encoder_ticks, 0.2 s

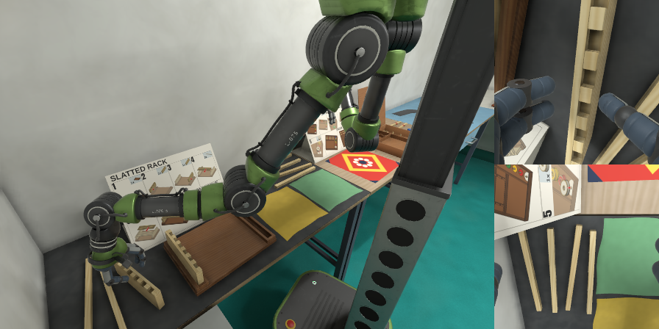R joints 47 0 131 23 -96 153, 369 -467 275, 0 0 -100, -98 18 0, 126, tips 0 -75 146, 12 74 147, -12 74 147. L joints 42 26 65 -16 -78 -128, 483 581 94, 2 -33 -94, -4 94 -33, 37, tips 0 28 145, 12 -26 147, -12 -26 146. Torso joints 716. Base. Camera -91 756 734, 53 -68 -51, -80 -60 -2
2584,2043,3542,2310,952,3786,126,0,-75,146,12,74,147,-12,74,147,2531,2347,2789,1864,1160,589,37,0,28,145,12,-26,147,-12,-26,146,716,0,0,2048

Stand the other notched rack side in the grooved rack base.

2584,2043,3543,2310,952,3786,126,0,-75,146,12,74,147,-12,74,147,2528,2359,2713,1860,1221,606,37,0,28,145,12,-26,146,-12,-27,146,716,0,0,2048
